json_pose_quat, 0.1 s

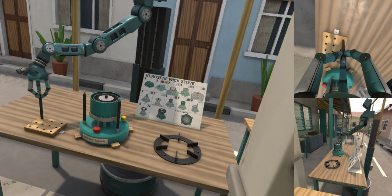R 636 -241 166, 0 0 -100, -100 0 0, 7, tips 0 -11 151, 11 6 151, -10 6 151. Base. Camera 1245 675 595, -84 -40 -36, -47 87 12
{"arm": {"position": [0.636, -0.241, 0.166], "rotation": [0.001, 0.706, -0.708, -0.002], "gripper": 0.007, "thumb": [0.000, -0.011, 0.151], "index": [0.011, 0.006, 0.151], "middle": [-0.010, 0.006, 0.151]}, "base": [0.000, 0.000, 0.000]}

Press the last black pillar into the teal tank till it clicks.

{"arm": {"position": [0.636, -0.241, 0.167], "gripper": 0.055, "thumb": [0.000, 0.029, 0.115], "index": [-0.034, -0.020, 0.094], "middle": [0.034, -0.020, 0.094]}}
